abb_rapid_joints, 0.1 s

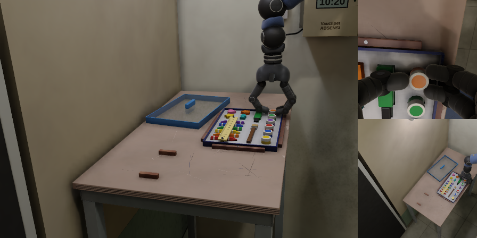R joints 87 79 -122 102 -57 -7 -68, 532 -652 18, -2 1 -100, -100 1 2, 20, tips 0 -22 159, 15 20 160, -15 20 161. Torso joints 894. Base. Camera 464 622 437, 29 -90 -32, -96 -29 -5
MoveAbsJ [87.0,78.6,-121.8,101.8,-57.0,-6.7,-68.0], vmax, fine, tool0;
g_MoveTo 19.9;
Set_thumb [0.0,-22.5,158.6];
Set_index [15.2,19.9,160.3];
Set_middle [-15.2,20.0,160.5];
Set_torso [893.7];
Set_base [0.0,0.0,0.0];

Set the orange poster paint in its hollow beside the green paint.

g_MoveTo 25.4;
Set_thumb [0.0,-24.8,158.6];
Set_index [15.2,23.2,160.3];
Set_middle [-15.2,23.3,160.6];
